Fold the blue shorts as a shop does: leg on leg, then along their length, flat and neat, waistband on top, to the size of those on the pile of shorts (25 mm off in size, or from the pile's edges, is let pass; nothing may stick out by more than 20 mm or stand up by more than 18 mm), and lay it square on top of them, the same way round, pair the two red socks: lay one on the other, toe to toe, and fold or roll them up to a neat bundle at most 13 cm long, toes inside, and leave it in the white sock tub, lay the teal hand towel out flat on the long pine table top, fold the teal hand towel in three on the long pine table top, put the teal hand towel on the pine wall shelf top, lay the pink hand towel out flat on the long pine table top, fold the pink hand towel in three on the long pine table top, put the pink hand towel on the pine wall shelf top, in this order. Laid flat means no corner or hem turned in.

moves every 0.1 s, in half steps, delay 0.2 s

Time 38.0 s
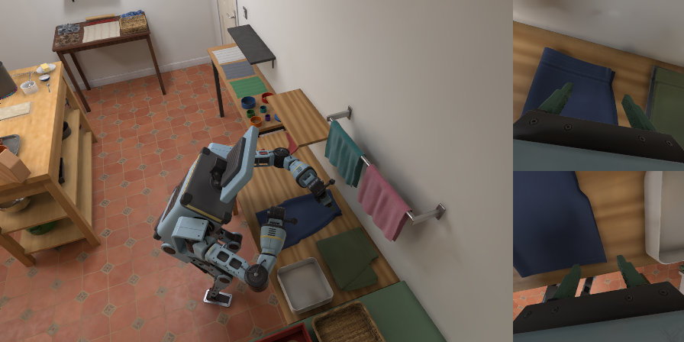C547 R509873475501600500532499405065e485829402 L585876531545588514533499405090e520837588

B509483512
B512479515
B514475518
B515472521
B517469524
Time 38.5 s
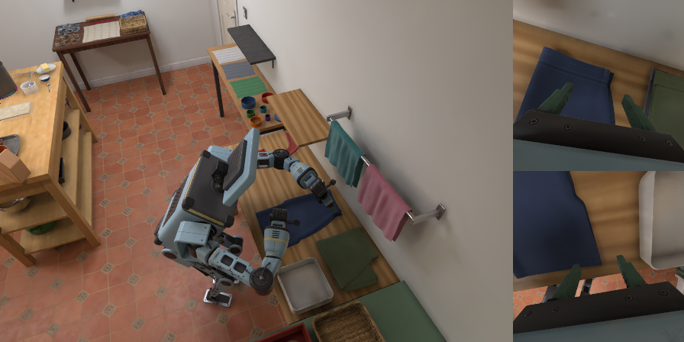C547 R514873471501600500536499407065e494829396 L587876529544588516537499407090e520837583

B518466525
B519465526
B520464527
B521464527
B520464527
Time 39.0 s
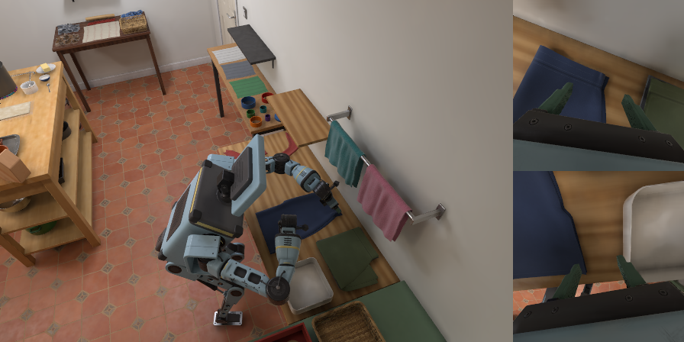C547 R524873461501600500545499411065e512829385 L592876526542588520545499411090e519837573

B519465526
B518466525
B517469523
B516472521
B514475519
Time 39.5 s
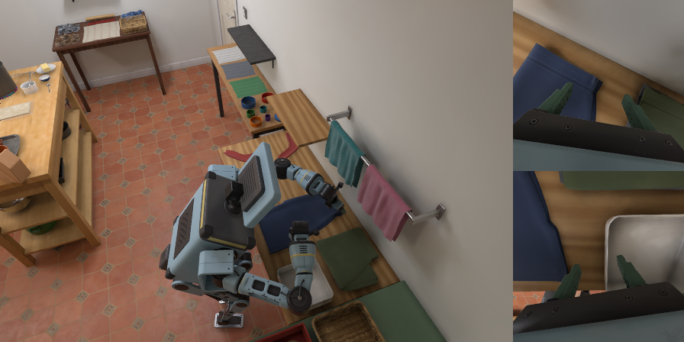C547 R537873452501600500554500416065e532829376 L598876524540588525554499416090e521837564

B511479516
B509483513
B506488509
B504493505
hold
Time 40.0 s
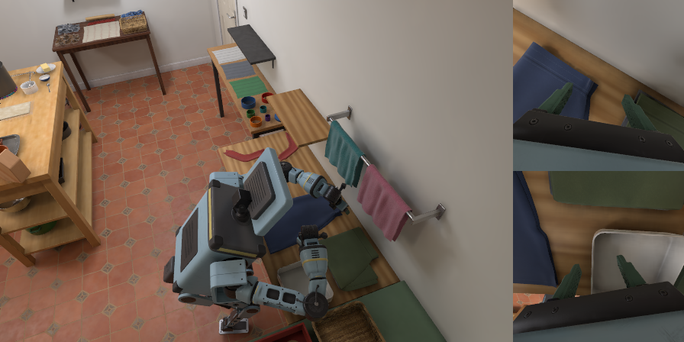C547 R545873448501600500559500419065e543829371 L601876523538588527559499419090e522837559

hold
L497500501
R497500505500508500500 L486500502501508503500
R497500510500516500500 L472500506502516505497
R495500518500522500500 L456500511503522508500
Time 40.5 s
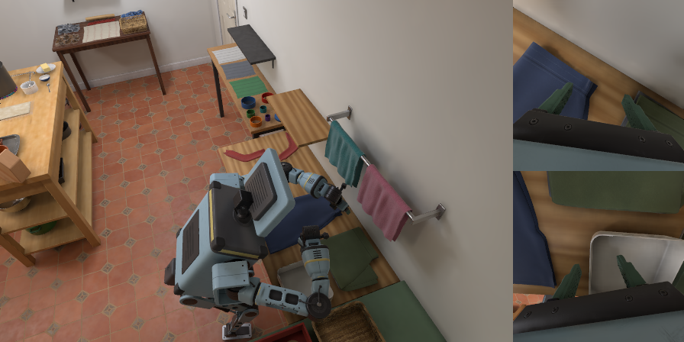C547 R545873448501600500559499419065e544829372 L601876523538588527559499419090e521837559

R493500521500526500500 L446498512503528511496
R492500523500530500500 L443498513502532513500
R492500523500532500500 L444498511502532513500
R491500525502530501500 L444500511502532513500
R492500523502530501500 L446500512502530513496e469488538
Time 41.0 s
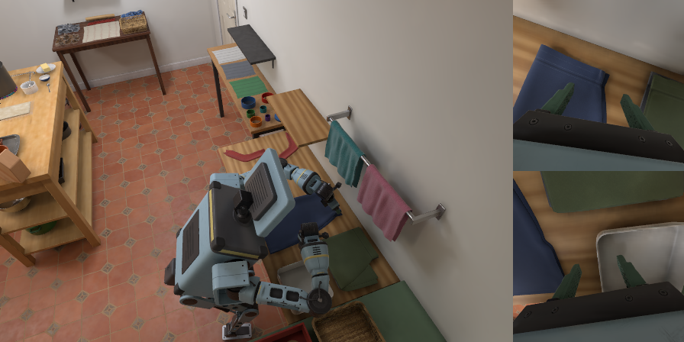C547 R544873453501600499537499407065e546829377 L588875526537591520537505407085e513838571

R492500523500530500500 L448500513502530513500
R492498523500530500500 L448500513502532513500
R493498526500530500500 L450500514502532513500
R493500526500530500500 L452500513502530513496
R493500526501530498500 L452500513503530511500
